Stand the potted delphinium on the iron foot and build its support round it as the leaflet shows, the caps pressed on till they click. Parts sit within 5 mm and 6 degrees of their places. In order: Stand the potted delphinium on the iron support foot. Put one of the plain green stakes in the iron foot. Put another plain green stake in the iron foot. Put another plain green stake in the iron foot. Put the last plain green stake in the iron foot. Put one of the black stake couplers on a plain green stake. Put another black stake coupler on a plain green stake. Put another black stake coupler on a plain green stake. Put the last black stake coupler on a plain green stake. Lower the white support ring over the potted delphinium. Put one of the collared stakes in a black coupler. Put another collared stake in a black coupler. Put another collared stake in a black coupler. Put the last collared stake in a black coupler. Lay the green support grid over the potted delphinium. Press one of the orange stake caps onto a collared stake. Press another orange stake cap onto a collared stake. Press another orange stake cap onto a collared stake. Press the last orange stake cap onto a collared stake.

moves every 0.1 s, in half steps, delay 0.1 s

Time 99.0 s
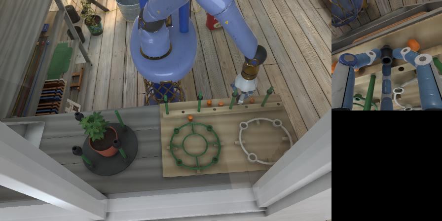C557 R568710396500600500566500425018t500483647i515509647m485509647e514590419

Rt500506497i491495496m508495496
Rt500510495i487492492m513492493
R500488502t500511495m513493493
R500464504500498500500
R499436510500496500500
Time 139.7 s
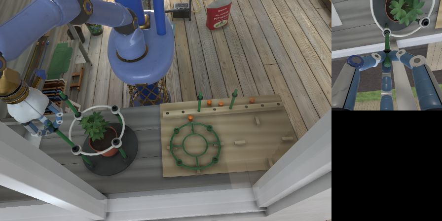C557 R407634325500600501580500441006t500490646i510506646m490506646e425593402

hold
hold
R500512500498500500500
R498524500496500500500
R498522500
R500518500
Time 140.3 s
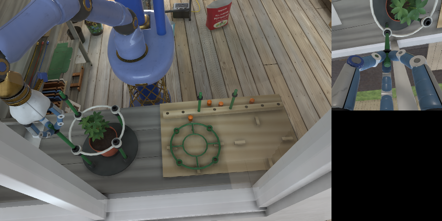C557 R406637325500600499580499440006t500490646i510506646m490506646e425590404

R502522498
R502528500
R500524500
R500516500
R500508500
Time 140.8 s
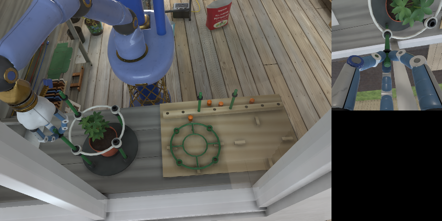C557 R406643325500600499580499440006t500490646i510506646m490506646e425589405

R500504500
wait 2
Rt500505498i494496497m507496497
Rt500501500i499500500m501500500
Rt500499500i501500500m499500500
Rt500498500i501501500m499501500
Rt500498499i502501499m498501499
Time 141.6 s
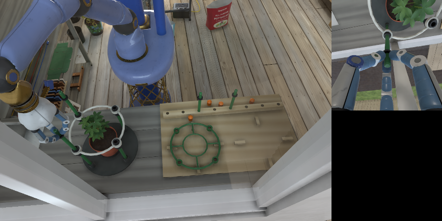C557 R406644325500600499580499440010t500488647i512507646m489506647e425589405

Rt500497499m498501499
Rt500495500i504502500m496502500
hold
Rt500497501m497502501
hold
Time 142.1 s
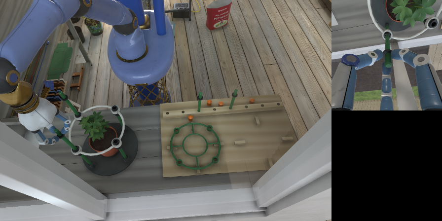C557 R406644325500600499580499440019t500483646i516509646m485509646e425589405

R500488500t500494500i504502500m495503500
R500468502
R513454509t500496500
R537452520
R562458532
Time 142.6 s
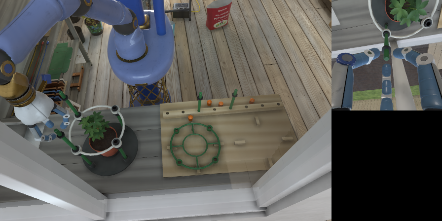C557 R410636327500600498580499440029t500477647i519511646m480511646e427587407

R581466541
R591476548
R595484550
R595492550
R593500548
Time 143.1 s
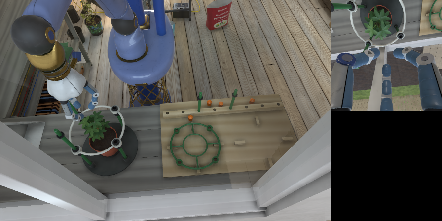C557 R434630340500600498580499440030t500477647i520511646m480511646e437575422

R593510548
R593518548
R593524546502498500500
R591528546
R589532546
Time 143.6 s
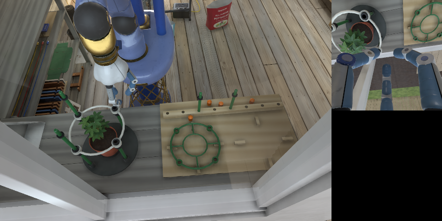C557 R459635352499600499581500441030t500477647i520511646m480511646e444569434

R591534546
R591532544
R589534544
R589536544
R587540544
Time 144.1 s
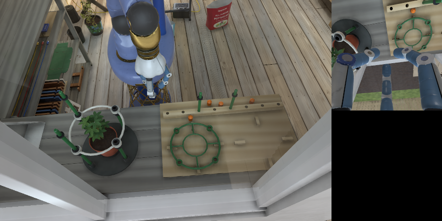C557 R484645365499600499581500441030t500477647i520511646m480511646e449568438

R585544543
R587548541
R585552539
R583556537
R580560535
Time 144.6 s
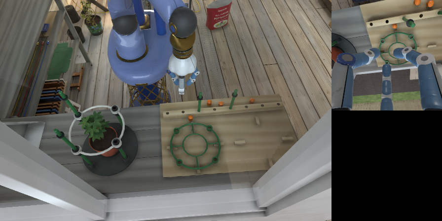C557 R507659376499600499581500441030t500477647i520511646m480512646e456570435

R576564533
R560560524
R537552514
R516538507
R504518504
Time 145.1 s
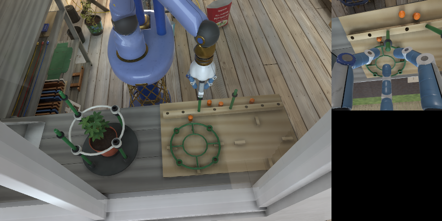C557 R520674382499600499581500441030t500477647i520511646m480512646e463574428

hold
hold
hold
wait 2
R500500498
hold
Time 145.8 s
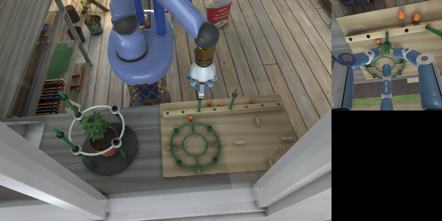C557 R520674382500600499581500441030t500477647i520511646m480512646e463574428

hold
hold
R500518500502500500500t500503500i498499500m502499500
R500538500t500502499i498499499m503499499
R500542498t500506498i493496497m507496497
R500534500t500504500i497498500m503498500
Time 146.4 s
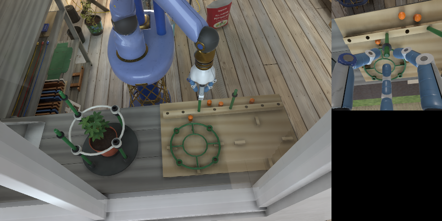C557 R520679382500600500581500441026t500479646i518510646m482511646e465576425

R498518502i498499501m502499501
R500506500t500502501i499500502m501499502
Rt500504501i498499501m503498501
Rt500504500i496498500m504498500
Rt500505500i496498500m505497500
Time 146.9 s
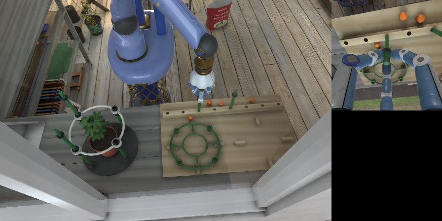C557 R520683382500600500581500441016t500485647i514508647m486508647e465577424

Rt500505500i496497500m505497500
R500496500t500505500i496498500m505497500
R500480500t500502499i497498499m503498498
R498462500t500506496i492495495m508495494
R492448497t500509494i487493491m513492491
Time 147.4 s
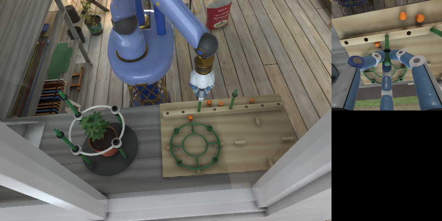C557 R520680382500600500581500441009t500489647i511507647m489506647e464575426

R483444489t500511494i486493491m514492491
R464438474i487493492
R444432464t500510495
R431430458m513492492
R431434456
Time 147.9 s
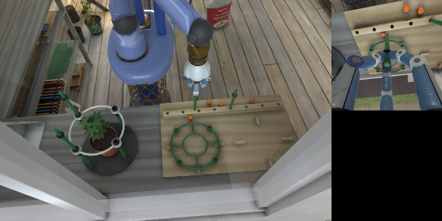C557 R511663375500600500581500441006t500489646i510506646m490506646e457571432

R431436452
R425438453
R423442453
R423446451
R423450449
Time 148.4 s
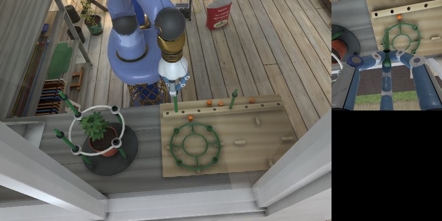C557 R491646363501600500581499441006t500489646i510506646m490506646e451570433

R418452447
R418456447
R416458447
R416458447
R416458447500502500500
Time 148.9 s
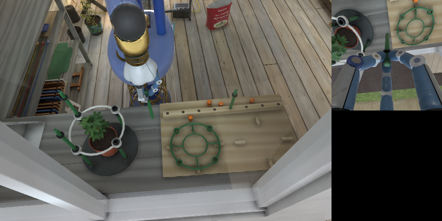C557 R469634348500600500581500441006t500489646i510506646m490506646e446573426

R416458447
R418464447
R418486447
R425514449
R448536463
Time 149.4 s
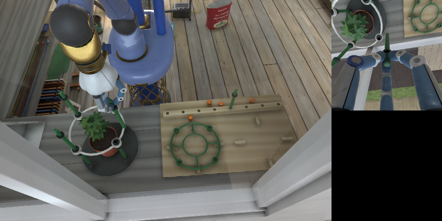C557 R447626334501600500580500440006t500489646i510506646m490506646e440581412

R475544482
R492528497
hold
hold
hold
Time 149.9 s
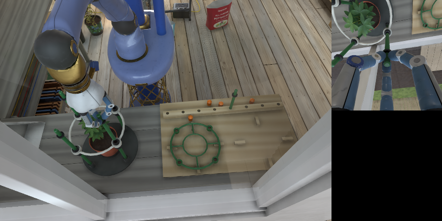C557 R441633330500600500580500440006t500489646i510506646m490506646e439581411

R502500500
hold
hold
R502500500
hold
hold
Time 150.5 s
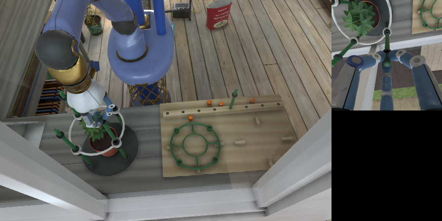C557 R442634330500600500580500440006t500489646i510506646m490506646e439582411

hold
R500512502
R500524502498500502500
R498524502
R500518502
R500522500
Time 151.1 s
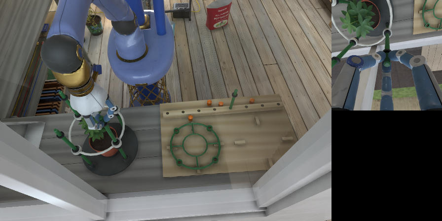C557 R442638331499600499580500440006t500489646i510506646m490506646e439580413

R500528500
R500526500i487494493m512492493
R500518500
R500508500
hold
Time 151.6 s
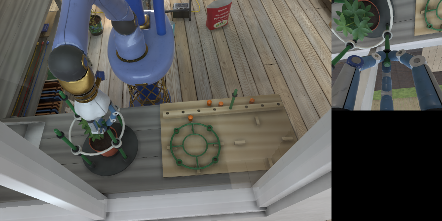C557 R442643331499600499580500440006t500490646i510506646m490506646e439580413

hold
Rt500505498i494497497m506496497
Rt500499500i499500500m501500500
Ri501500500m499500500
Rt500498500i501501500m499501500
Rt500498500i502501500m498501500
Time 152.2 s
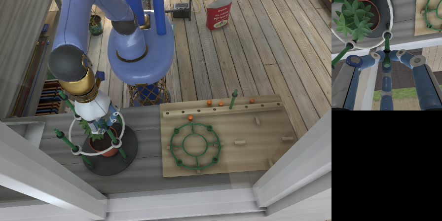C557 R442644331499600499580500440010t500487646i512507646m489506647e439580413

Rt500498500i502501500m498501500
Rt500495500i504502500m496502500
hold
Rm497502500
hold
R500488500t500495500i504503500m495503500
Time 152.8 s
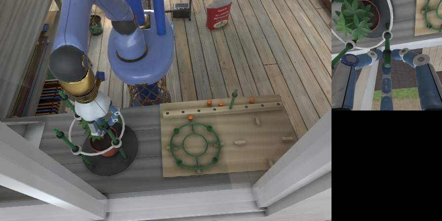C557 R442644331499600499580500440020t500482646i516509646m484509647e439580413

R500468500
R514454507
R537454518
R562460530i501500500
R583468539
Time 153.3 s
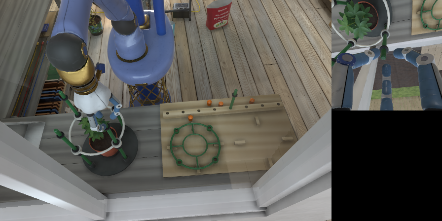C557 R447635333499600499580500440030t500477646i519512646m480511647e442578416

R591476542
R595484544
R595494546
R595502544
R595510544
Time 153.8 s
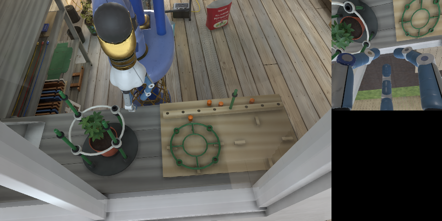C557 R472630345499600499580500440030t500477646i520511646m480511647e449574424

R595516544
R595522544
R593528542
R593532542
R591532542
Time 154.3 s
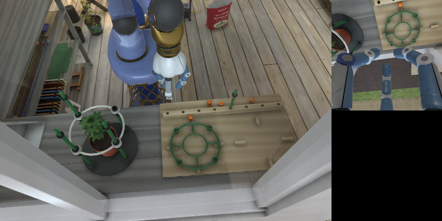C557 R498636357499600499580500440030t500477647i520511646m480511647e456573427

R591532542
R591532542e527512488
R591532540
R591534540
R589540542
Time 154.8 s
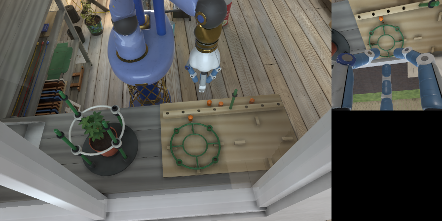C557 R523645368499600499580501440030t500477647i520511646m480511647e465577424

R585548541
R581554537
R580558535
R574564533
R570570534502500496500
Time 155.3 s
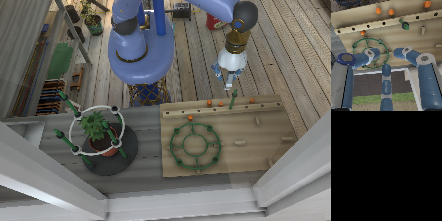C557 R545660379499600500580501440030t500477647i520511646m480511647e479584421

R554566525
R531556514500500498500
R512540505
hold
R500502500
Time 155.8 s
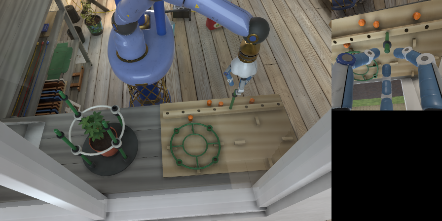C557 R555674384499600500580501440030t500477647i520511646m480511647e485589419

hold
hold
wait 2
R498498500
hold
hold
